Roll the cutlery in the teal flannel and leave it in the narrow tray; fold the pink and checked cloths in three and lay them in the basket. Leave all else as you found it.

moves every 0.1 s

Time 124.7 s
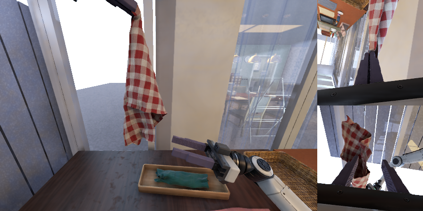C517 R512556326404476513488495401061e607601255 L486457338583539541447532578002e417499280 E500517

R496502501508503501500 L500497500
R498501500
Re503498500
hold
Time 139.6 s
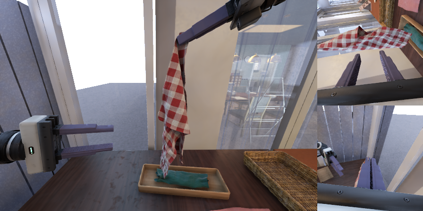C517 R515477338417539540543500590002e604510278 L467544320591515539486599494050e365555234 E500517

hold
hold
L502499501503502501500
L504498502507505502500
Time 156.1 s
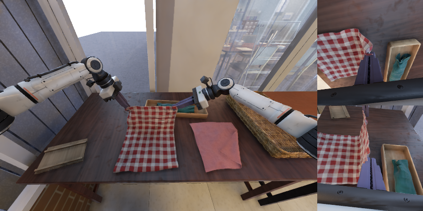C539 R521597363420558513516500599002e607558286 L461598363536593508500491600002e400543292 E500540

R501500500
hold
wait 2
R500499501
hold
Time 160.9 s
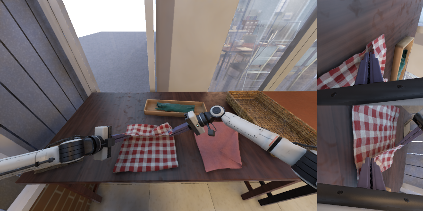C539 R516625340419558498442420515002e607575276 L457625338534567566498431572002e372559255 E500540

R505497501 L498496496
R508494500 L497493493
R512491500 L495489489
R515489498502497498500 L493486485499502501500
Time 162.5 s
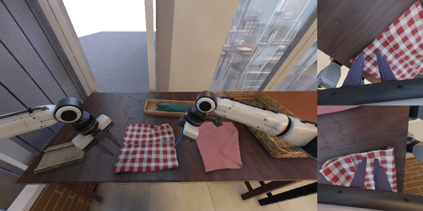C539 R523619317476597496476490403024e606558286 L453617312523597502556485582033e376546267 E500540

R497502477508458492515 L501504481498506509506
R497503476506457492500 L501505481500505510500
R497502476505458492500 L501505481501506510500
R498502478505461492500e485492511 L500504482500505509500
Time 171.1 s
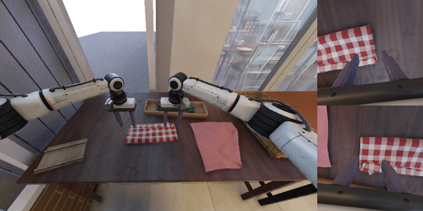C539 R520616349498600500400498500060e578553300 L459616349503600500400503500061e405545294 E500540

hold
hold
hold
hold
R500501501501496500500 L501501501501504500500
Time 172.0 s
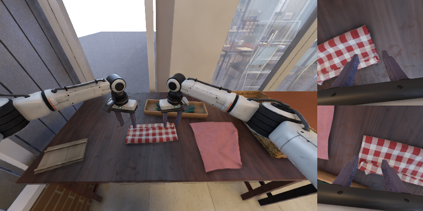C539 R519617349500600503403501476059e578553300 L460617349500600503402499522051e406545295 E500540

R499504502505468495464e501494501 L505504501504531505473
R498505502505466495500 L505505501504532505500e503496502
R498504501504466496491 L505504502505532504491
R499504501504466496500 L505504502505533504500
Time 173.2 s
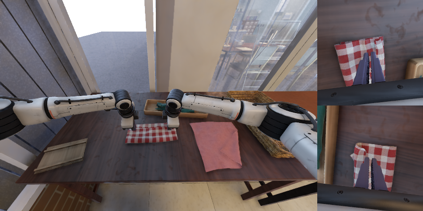C539 R517626350499597524502524403006e584553299 L466626350499597525494475597006e404545294 E500540

R500517500500498500504 L499518500500502500504
R500514500500500500504e498503500 L500514500500500500504
R499508500500500500497 L500508500500500500497
R500503501 L500503501
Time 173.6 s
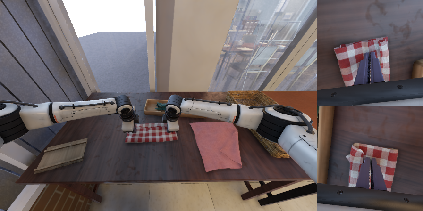C539 R517631351499597525504525403005e583555298 L466631350499597525496475597004e405548294 E500540

R500501502498500500523 L500502502498500500524
R500501504496500500500 L500502504496500500500
R500500505495501500534 L500502505495499500535
R500500506495501500500 L499502506495499500500
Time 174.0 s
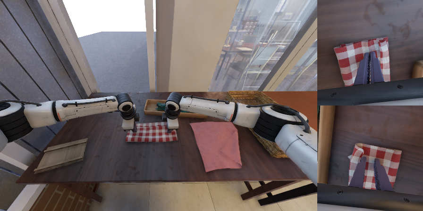C539 R517631352499598520504520402032e581554299 L466631352499598520496480598004e407548295 E500540

R500502505495500500519 L499501507496500500540
R500502506496500500500 L500502505496500500533
R500502506497500500511 L500503504496500500523
R500502507 L500504505497500500500
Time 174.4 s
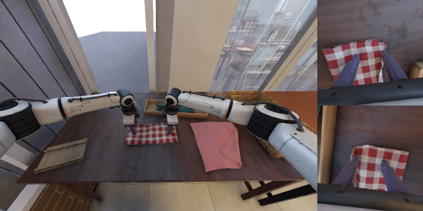C539 R517631355499599514504514401062e577554300 L466631355500599514496486599062e411548297 E500540

R500502507499500499512 L499504506498500500512
R500501507498500499500 L499503508499500500500
R499502507498500500507 L499504507498500500506
R500501508499500500500 L499503507
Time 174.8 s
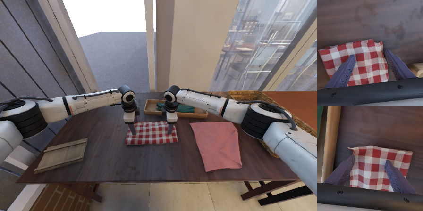C539 R517631358500599511504511401081e573554301 L466631358500599510496490599080e414549298 E500540

R500501507499500500500 L499503506499499500500
R500501506499500500500 L500502506
R499501504 L500502505500500500500
hold
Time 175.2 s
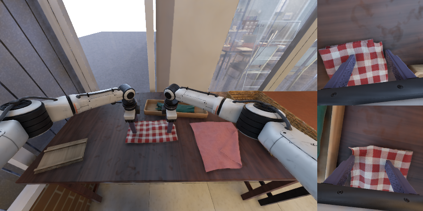C539 R517631360500600509504509400081e570554301 L466631360500600509496491600080e416549299 E500540

R500500502
L500502501
hold
hold
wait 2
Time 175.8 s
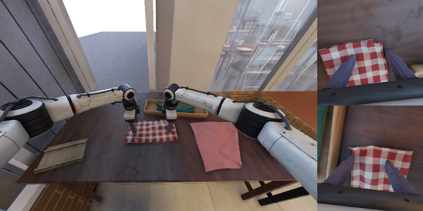C539 R517631360500600509504509401081e570554301 L466631360500600509496491600080e417549299 E500540

R500501500
R500502500
hold
R500501501
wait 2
R500501498 L500502499
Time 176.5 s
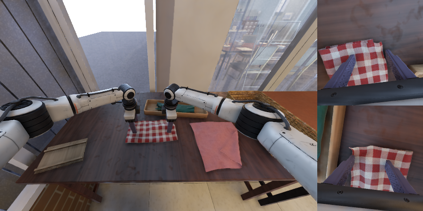C539 R517631360500600509504509400081e570554301 L466631360500600509496491600080e417549299 E500540

R500501496 L500502496
R501501492 L500502492
R501501488 L500502487
R500501484 L500502484
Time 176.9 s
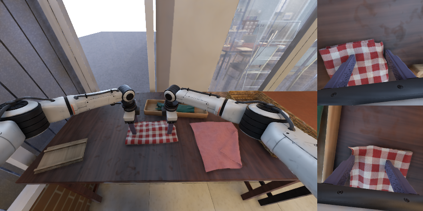C539 R517631357500600509504509401080e573554301 L466631358500600509496491600080e414549298 E500540

R501501483 L501502482e489496496
R501501484 L501502482
R501501486 L501502484
R500501490 L500502489
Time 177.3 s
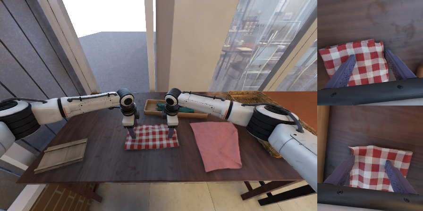C539 R517631350500600510504510401080e578555300 L466631350500600510496491599080e410548296 E500540

R500501494 L499502493
R500498497 L499499496
R500494499500500500485 L499495498500500500490
R500487501 L500487500500500500490
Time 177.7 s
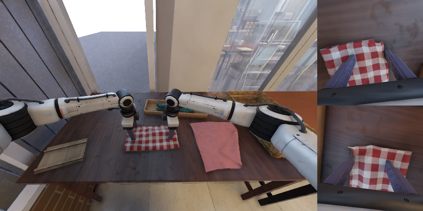C539 R518631348500600509504509401081e579555299 L466631348500600509496491600080e408548296 E500540

R500481501499500500464e500486503 L500481501499500500464
R500476501498500500500e498484504 L501476501498500500500
R500474502497500500500 L500474502497500500500
R499476503495500500500 L500476503496500500500
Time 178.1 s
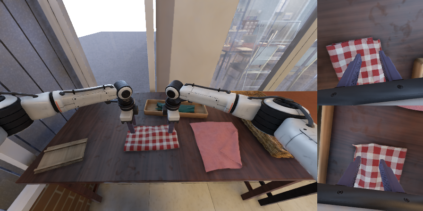C539 R518621348500600507504507400044e579549301 L466620349500600507496493600044e408543296 E500540

R499481504495500500500 L500481503495500500500
R499487503496500500500 L500487503495500500500
R501492502497500500500 L500492502
R500496501 L501496501499500500500
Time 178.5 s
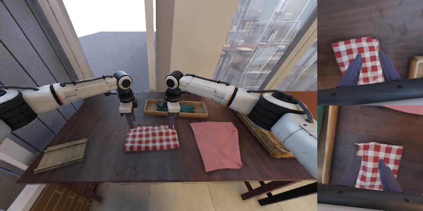C539 R517615350500600501504501400045e576546302 L466615350500600501496499600044e411541298 E500540

L500499500
hold
hold
R501501499500505500503 L499501499500495500503
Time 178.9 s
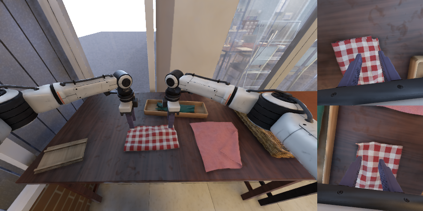C539 R517614350500600500503500400045e575546302 L466614350500600500495500600044e411541298 E500540

R502502498500510500506 L499501497500489500505
R503503496500518500500 L498503494499482500500e496499498
R503504494499526500509 L497504492499475500508e492499496
R505505492499532500500 L496505491500468500500e491500496
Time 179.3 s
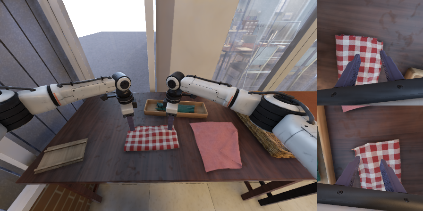C539 R519615348500600499472499404054e577546301 L465615347500600500465500594052e410540297 E500540

R506505491499535500504 L496505490500464500500
R506504492500537500500 L496504489500462499500
R505506491500538500503e511504496 L496506488499462499505
R505506492499538501500e511503496 L496506489499462499500
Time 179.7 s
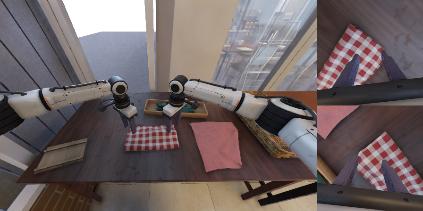C539 R521618344499600500426499433061e582550300 L463617342502600500420501560057e405542295 E500540

R505506492499537501500 L497506489499463500500
R506507491499536500500 L496507489499464500500
R505508492499534500500 L496507490499465499500
R503511494500528501500 L497511492500471499500
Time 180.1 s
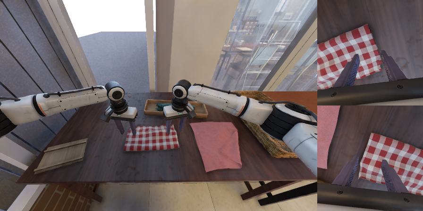C539 R523621341498600500402498479061e586553298 L461621338503600500401503511057e401544292 E500540

R501514495500521501500 L499515494500479500500
R501518497500512500500 L499518496499488500500e501506500
R500520499500505500500 L500520498499495500500e503507501
R499519499 L500519500e503507501
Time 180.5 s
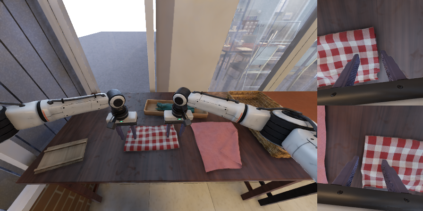C539 R524629339498600500400498495061e587557297 L461629336503600500400503495057e401547292 E500540

R500516500 L500516500
R500511500500500500500 L500511500
R500506500 L500507500
R499503500 L501503500
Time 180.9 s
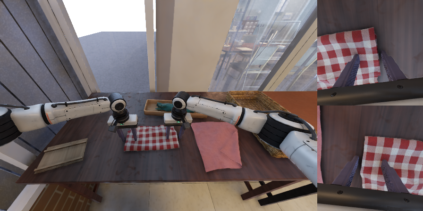C539 R523633339497600500400497496061e586559296 L461632336503600500400503495057e401549292 E500540

R498502500500500500476 L502502500500500500478
R496501500 L503502500
R495501500500500500463 L505502500500500500466
R494501500 L506502500
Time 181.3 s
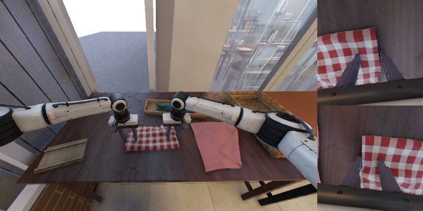C539 R522633339497600500400497496042e585559297 L463632337503600500400503495051e402549292 E500540

R494501500500500499490 L506502500500500501460
R494502500500500499490e493497503 L505502500
R493502500500500500490 L504503500499500501494
R492502500499500500490 L506503500499500500494
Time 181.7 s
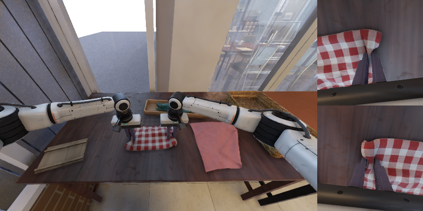C539 R519633339497600500400497495015e583559298 L466632337503600500400503495009e404550294 E500540

R492502500499500500490 L507503500
R494502500500500500493 L507503500
R495502500500500500493 L506503500
R496502499500500500493
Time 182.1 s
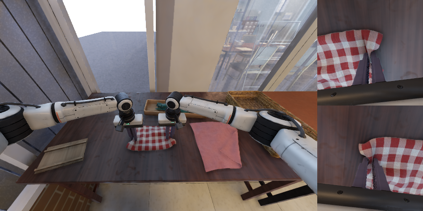C539 R517633339498600500400498496013e580559298 L468632337502600500400502495007e406550294 E500540

R497502499500500500493 L502503500
R498502500500500500493
hold
L501503499
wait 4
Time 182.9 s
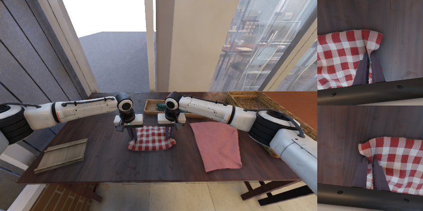C539 R516633339498600500400498496013e580559298 L468632337503600500400503495007e406550295 E500540

R499498500 L501499499
R500493500 L501494499
R500483500 L500484500
R501474500 L499473500
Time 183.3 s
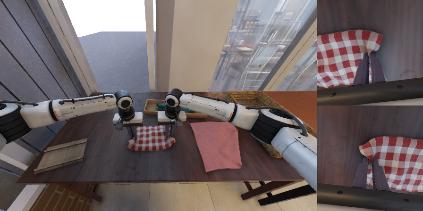C539 R516628339498600500400498496012e581557298 L468628337503600500400503495007e406549294 E500540

R501465500 L499464500
R501458500 L499458500e496479500
R501453500 L499453500e498475501
R501450500e500474504 L499451500e498475500
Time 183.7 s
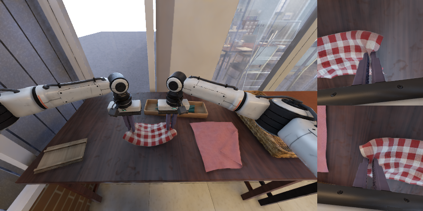C539 R516609339498600500400498496012e582549300 L468608337503600500400503495007e404539294 E500540

R501453500e499475503 L499453500
R500459500e498479502 L499459500
R500471500e497484502 L500471500
R500481500 L500482500
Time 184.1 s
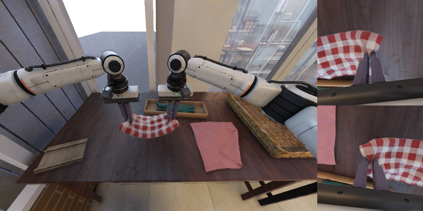C539 R517593339498600500400498496012e581540301 L468593337503600500400503495007e404531294 E500540

R500492500 L500491501
hold
hold
hold
hold
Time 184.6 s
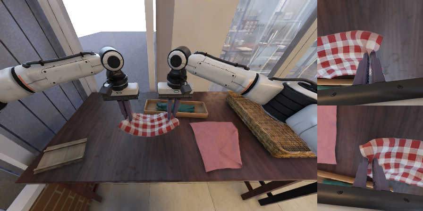C539 R517591339498600500400498496012e581538301 L468591337503600500400503495007e404530294 E500540

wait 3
B501500499
B501500494
B500500487
R501500500 B499500478
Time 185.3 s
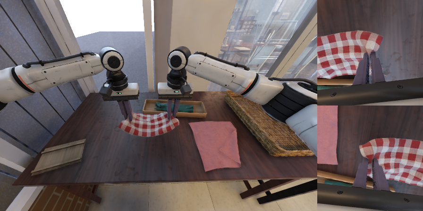C540 R517591339498600500400498496012e581538301 L468591337503600500400503495007e404531294 E500540

L501500499 B500500470
B500500462
R501500500 B500500456
B500500449
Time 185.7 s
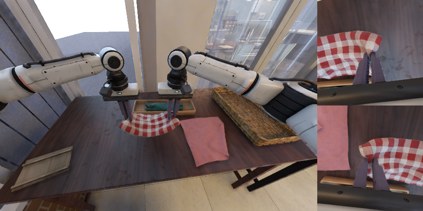C540 R517591339498600500400498496013e581538301 L468591337503600500400503495007e404531294 E500540

L501499500 B500500443
R501500501 B500500437
L501500500501501500500 B500500432
L500500500 B500500427
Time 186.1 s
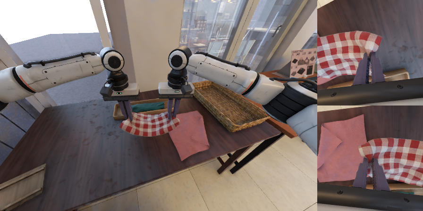C539 R517591339498600500400498496013e582539301 L468591337503600500400503496007e405531294 E500540

L500500500 B500500424
B500500421
B500500419
R501500499 B500500418
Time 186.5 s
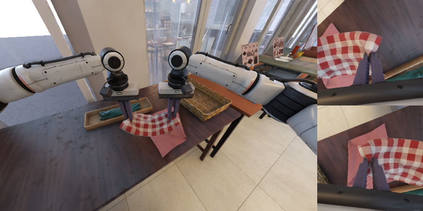C539 R517591339498600500400498496012e582539301 L468591337503600500400503496006e404531294 E500540

B500500418
B500500418
B500500418
B500500420
